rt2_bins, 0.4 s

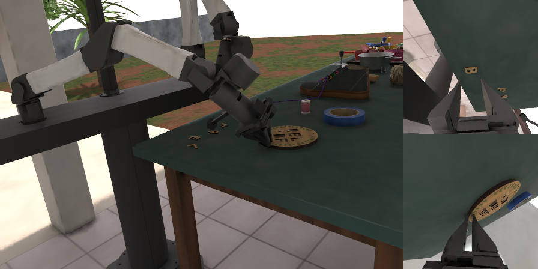R 583 103 18, 46 55 -70, -18 83 53, 8. L 263 272 44, -3 -38 -92, 100 -1 -3, 45. Camera 1088 -512 335, -73 59 -34, 65 75 -10

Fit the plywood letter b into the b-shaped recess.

0 128 128 128 128 128 128 227 128 126 111 126 126 127 101
